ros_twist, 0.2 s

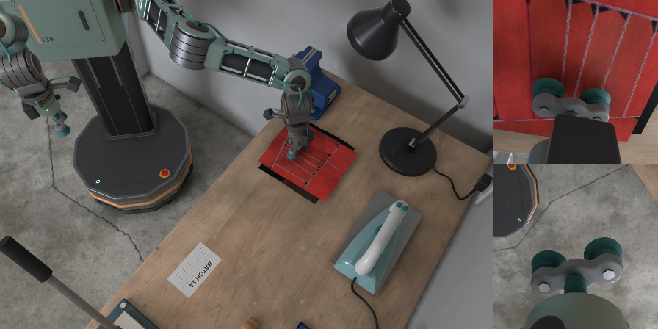R 487 25 222, 5 9 -99, 96 27 7, 40. L 519 635 23, 16 11 -98, 66 -75 3, 40. Camera 1135 382 1047, -50 8 -86, 14 99 1

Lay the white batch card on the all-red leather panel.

right_twist: {linear: {x: 0.000, y: 0.000, z: 0.000}, angular: {x: 0.00, y: 0.00, z: 0.00}}
right_gripper: {position: 0.040}
left_twist: {linear: {x: 0.075, y: -0.133, z: 0.135}, angular: {x: -0.01, y: -0.07, z: -0.14}}
left_gripper: {position: 0.040}
